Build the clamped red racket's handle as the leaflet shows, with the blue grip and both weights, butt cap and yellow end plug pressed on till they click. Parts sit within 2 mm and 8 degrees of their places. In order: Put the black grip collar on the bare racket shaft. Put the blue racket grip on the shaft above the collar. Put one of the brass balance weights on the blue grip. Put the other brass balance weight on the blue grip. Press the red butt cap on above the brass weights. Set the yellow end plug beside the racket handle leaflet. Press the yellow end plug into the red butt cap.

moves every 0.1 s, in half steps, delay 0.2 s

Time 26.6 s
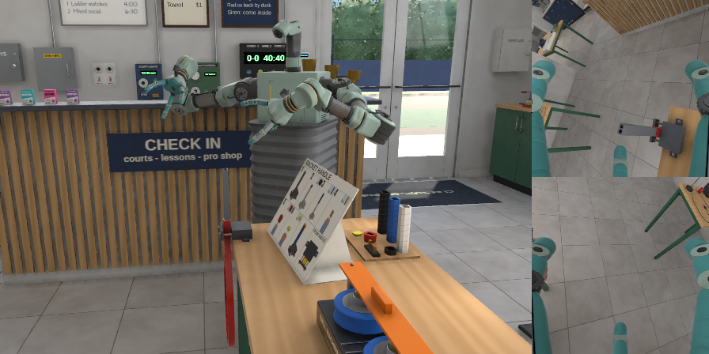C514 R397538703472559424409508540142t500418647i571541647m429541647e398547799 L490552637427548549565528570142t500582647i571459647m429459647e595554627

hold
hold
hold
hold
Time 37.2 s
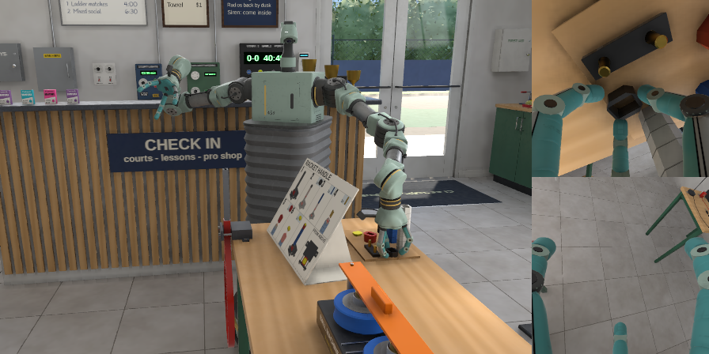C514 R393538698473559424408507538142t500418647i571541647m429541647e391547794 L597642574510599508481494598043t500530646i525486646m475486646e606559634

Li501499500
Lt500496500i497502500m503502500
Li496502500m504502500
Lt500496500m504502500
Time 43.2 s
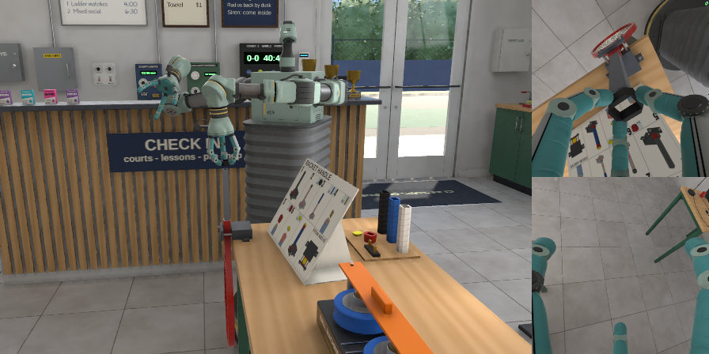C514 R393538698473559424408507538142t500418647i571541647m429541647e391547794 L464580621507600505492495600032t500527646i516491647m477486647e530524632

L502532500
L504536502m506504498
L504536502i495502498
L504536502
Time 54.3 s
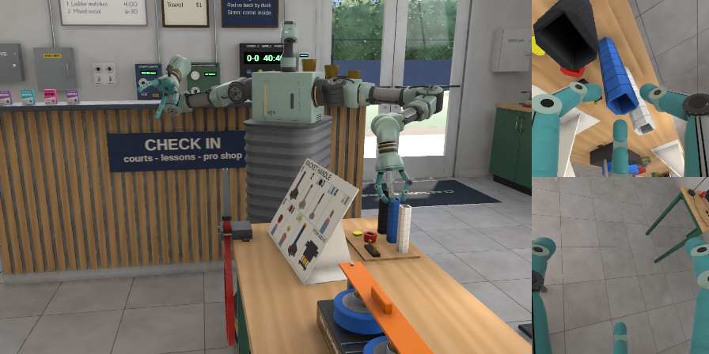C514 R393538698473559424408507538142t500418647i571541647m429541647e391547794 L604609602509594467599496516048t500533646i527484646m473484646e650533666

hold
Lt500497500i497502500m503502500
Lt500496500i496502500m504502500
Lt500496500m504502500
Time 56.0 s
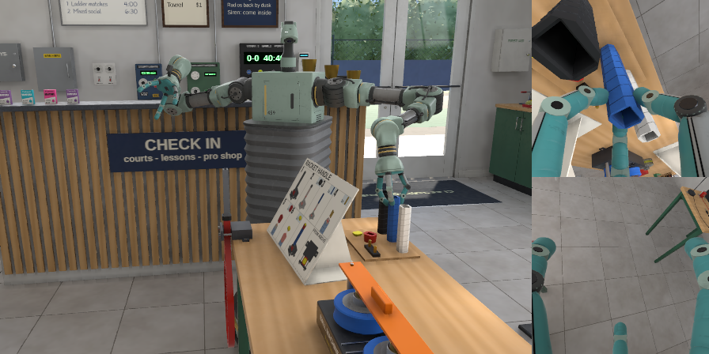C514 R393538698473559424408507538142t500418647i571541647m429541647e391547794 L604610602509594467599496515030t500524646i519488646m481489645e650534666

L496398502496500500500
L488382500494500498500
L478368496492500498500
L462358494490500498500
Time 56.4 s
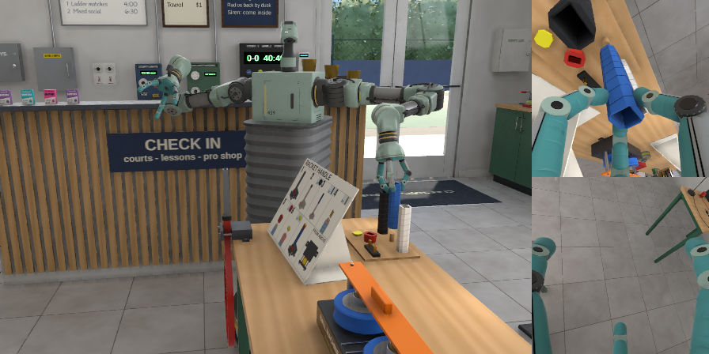C514 R393538698473559424408507538142t500418647i571541647m429541647e391547794 L604597602509594467599496515030t500524646i519488646m481489645e651531668

L446354490490500498500
L428358490488502498500
Re500496500 L414364488488502498500i483512490e440484416
L400376488488502500500
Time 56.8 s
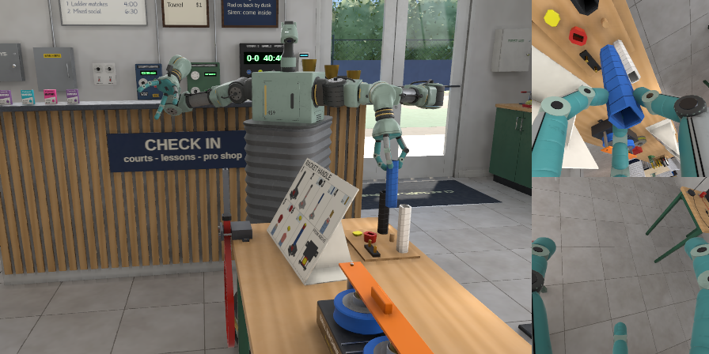C514 R393538698473559424408507538142t500418647i571541647m429541647e391547794 L599577601509592462599496515030t500524646i519488646m481489645e650530665

L390384488488500500500
L378396492488500502500
L368406494490502502500
L360416498492502504500
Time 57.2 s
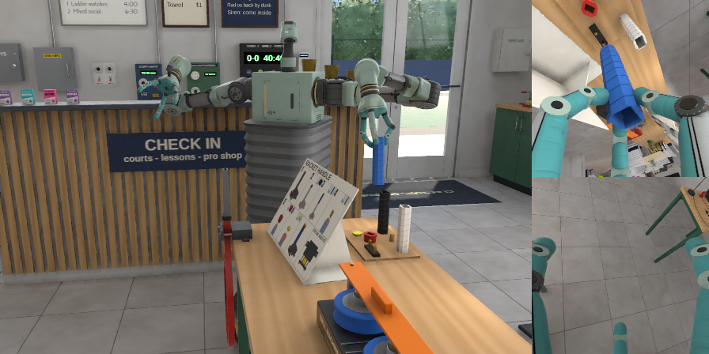C514 R393538698473559424408507538142t500418647i571541647m429541647e391547795 L585558599509590457599497514030t500524646i519489646m481489645e640527653

L356426500494502504500
L352436506496502506500
L350446510
L348454514500502506500
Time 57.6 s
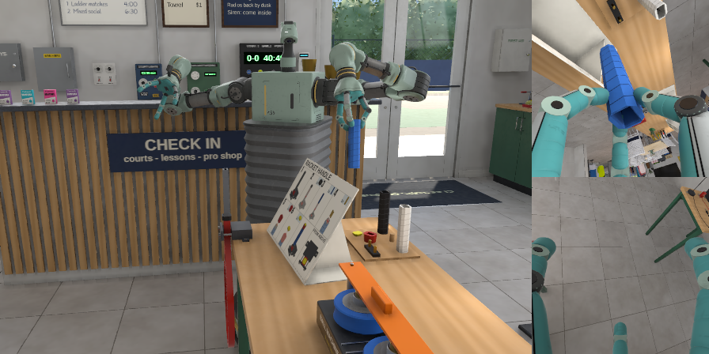C514 R393538698473559424408507538142t500418647i571541647m429541647e391547795 L565545598507588453599499514030t500524646i519489646m481489645e625518639

L346462516500502506500e364446454
L344468520502502506500e358456460
L344476526504502506500t500484493m516511492e354462468
L344482530508500504500e350464476
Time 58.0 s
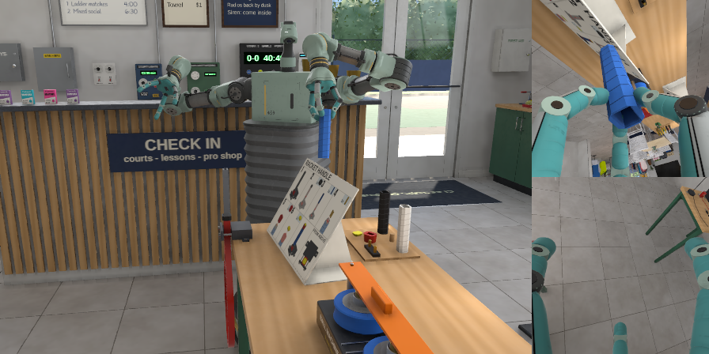C514 R393538698473559424408507538142t500418647i571541647m429541647e391547795 L542538599505588452599502513030t500524646i519489646m481489645e606508631

L346488534508500502500e348468486
L346494538510500500500e344472494
L346500544510500500500e344482502
L348506548510500498500
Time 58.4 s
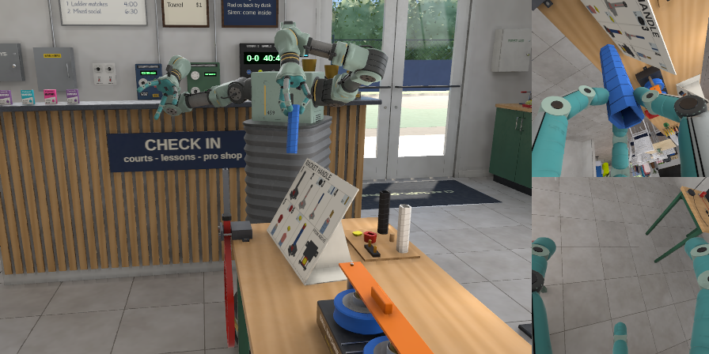C514 R393538698473559424408507538142t500418647i571541647m429541647e391547795 L518535603503589455599503513030t500524646i519489646m481489646e584501627

L350512550510500498500
L354520556510500496500
L358526558510500496500e344510536
L368536560508500496500e352524538
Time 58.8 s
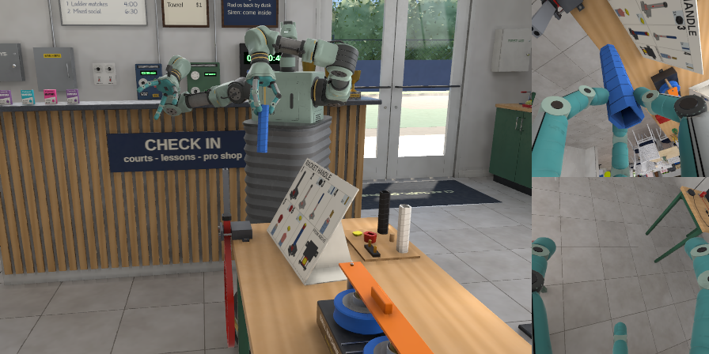C514 R393538698473559424408507538142t500418647i571541647m429541647e391547795 L497536608504591460599501513030t500524646i519489646m481489646e560498628

L382546560508500496500i483512491m515512492
L410556550
L438560536504500498500
L466546522
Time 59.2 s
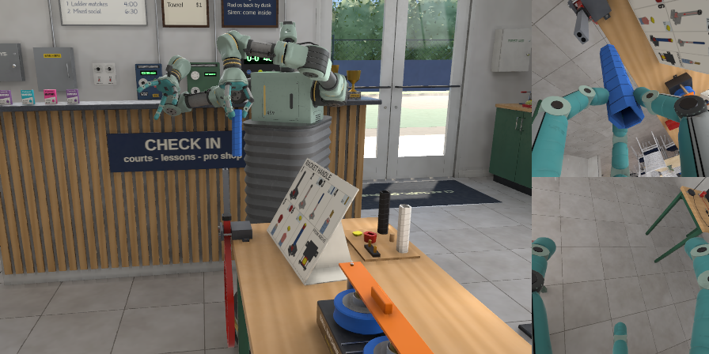C514 R393538698473559424408507538142t500418647i571541647m429541647e391547795 L473541618507594465599497514030t500524646i519489646m481489646e538499634

L486526512
hold
hold
hold
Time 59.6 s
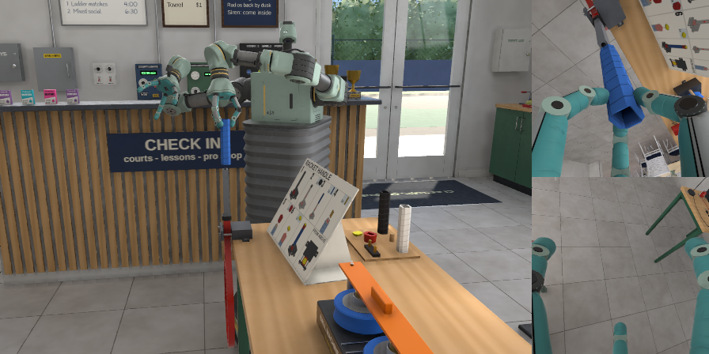C514 R393538698473559424408507538142t500418647i571541647m429541647e391547795 L465549623509594467599496514030t500524646i519489646m481489646e530504636

Li484513490
hold
hold
L506498500
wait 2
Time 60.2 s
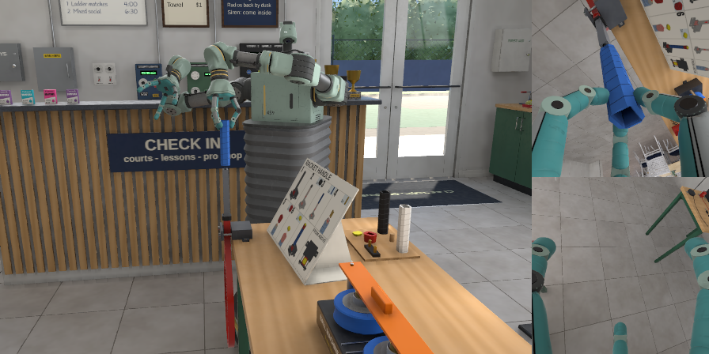C514 R393538698473559424408507538142t500418647i571541647m429541647e391547795 L464550623508594467599496514030t500524646i519489646m481489646e529504636

hold
hold
L502498500506498500500
L500502498510496500500
L500514498
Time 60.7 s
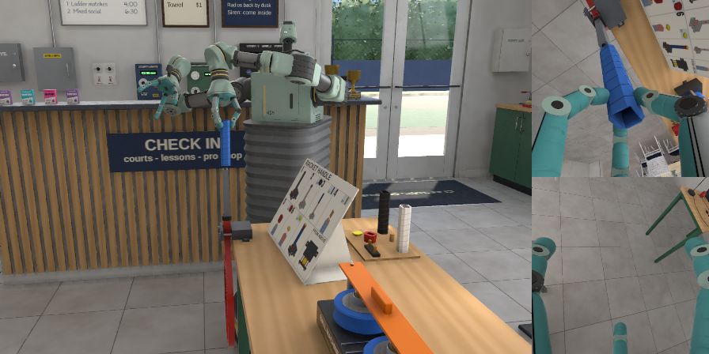C514 R393538698473559424408507538142t500418647i571541647m429541647e391547795 L465550623508594467599496514030t500524646i519489646m481489646e530504636

L500526500506498500500
L502536502
L502540502
L504548502
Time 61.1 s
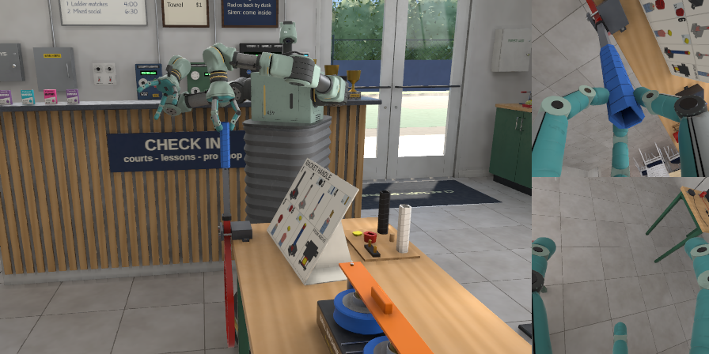C514 R393538698473559424408507538142t500418647i571541647m429541647e391547795 L464552622509595471599495515030t500524646i519489646m481489646e529506636

L504560502e494554490
L504576502e496570488
L504592502
L504600502
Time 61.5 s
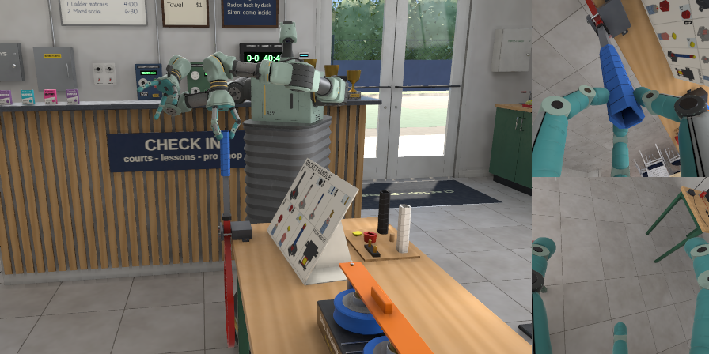C514 R393538698473559424408507538142t500418647i571541647m429541647e391547795 L464560622509595472599495515030t500524646i519489646m481489646e529511634

L504606502
L504608502
L504606502
L504592502e494584504
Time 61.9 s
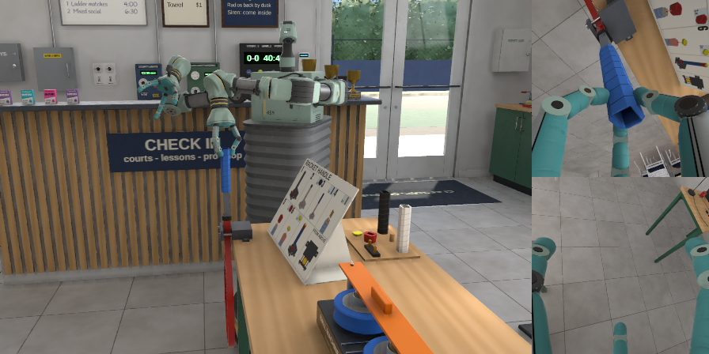C514 R393538698473559424408507538142t500418647i571541647m429541647e391547795 L464573622509595472599495515030t500524646i519489646m481489646e529523632

L504576502e498570504
L504560502e496558506
L504548502
L504530502
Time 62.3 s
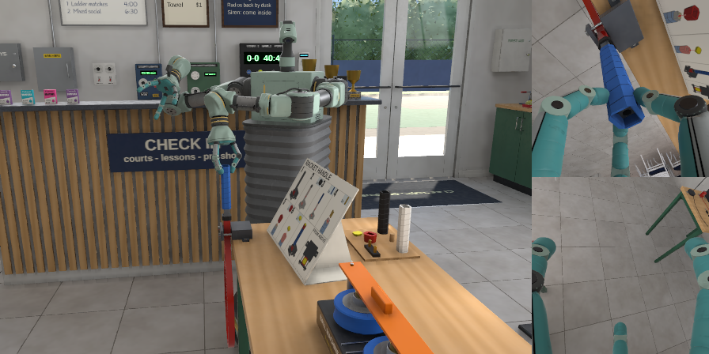C514 R393538698473559424408507538142t500418647i571541647m429541647e391547795 L464589622509595472599495515030t500524646i519489646m481489646e529534632

hold
hold
Lt500483492i485513491m515512492
hold
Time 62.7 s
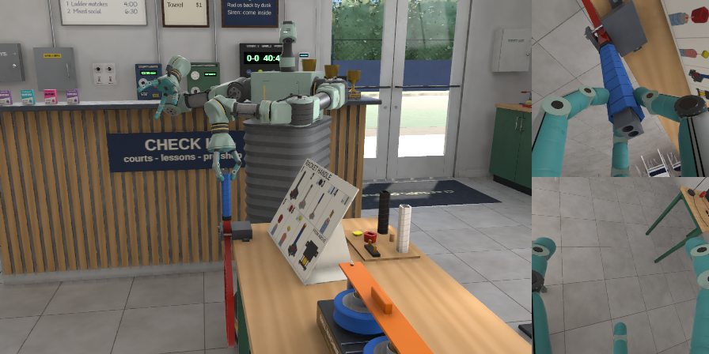C514 R393538698473559424408507538142t500418647i571541647m429541647e391547795 L464595622509595472599495515030t500524646i519489646m481489646e529540633

hold
Lt500491496i492507496m508507496
Lt500501500i499500500m501500500
Lt500502500i501499500m499499500
Lt500502500i502499500m498499500
Lt500503500i503499500m497499500
Lt500505500i506498500m495498500
Lt500503500i505497500m495497500
